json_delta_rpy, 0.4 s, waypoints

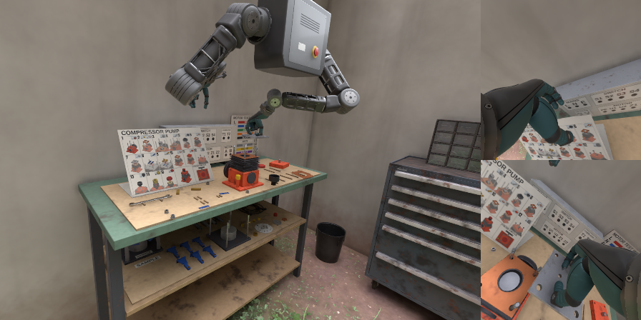R 176 -15 256, 0 -3 -100, 100 0 0, 18, tips 17 24 107, 17 69 108, 6 45 62, -10 44 55. L 396 179 393, 0 0 -100, -94 -35 0, 58, tips 15 -10 125, 23 -83 125, 6 -83 126, -10 -40 66. Base. Camera -636 908 425, 68 -70 -24, -70 -71 6

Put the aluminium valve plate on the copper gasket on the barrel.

{"right": {"position": {"x": -19.8, "y": 90.3, "z": -21.6}, "rotation": {"roll": -0.8, "pitch": 0.0, "yaw": 1.2}, "grip": 0.04, "thumb": {"thumb_x": 2.6, "thumb_y": 28.7, "thumb_z": -15.5}, "index": {"index_x": 8.0, "index_y": -32.2, "index_z": -23.0}, "middle": {"middle_x": 0.0, "middle_y": 0.1, "middle_z": 0.0}, "ring": {"ring_x": 0.0, "ring_y": -0.6, "ring_z": -0.1}}, "left": {"position": {"x": 0.1, "y": 0.0, "z": 0.1}, "grip": 0.61, "thumb": {"thumb_x": 0.1, "thumb_y": 0.7, "thumb_z": 0.0}, "index": {"index_x": 0.4, "index_y": -0.8, "index_z": 0.0}, "middle": {"middle_x": 0.0, "middle_y": -0.1, "middle_z": 0.0}, "ring": {"ring_x": -0.1, "ring_y": -0.5, "ring_z": -0.3}}, "base": {"forward": -0.1, "left": 0.2, "turn_left": 0.0}}
